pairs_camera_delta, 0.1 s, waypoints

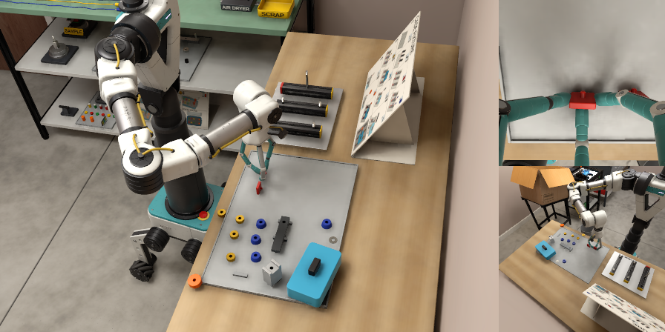R 32 17 1843, 9 69 72, -71 55 -44, 15, tips 0 -20 200, 18 12 200, -1 0 196. Base. Camera 1375, -9 -68 -72

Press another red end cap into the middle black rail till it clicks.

position x=-4 y=-45 z=-29 rotation rx=+0.0 ry=+0.0 rz=-0.2 grip=-15 thumb thumb_x=+0 thumb_y=+8 thumb_z=-2 index index_x=-9 index_y=-11 index_z=-4 middle middle_x=+0 middle_y=+0 middle_z=+0 | base forward=+0 left=+1 turn_left=+0.0
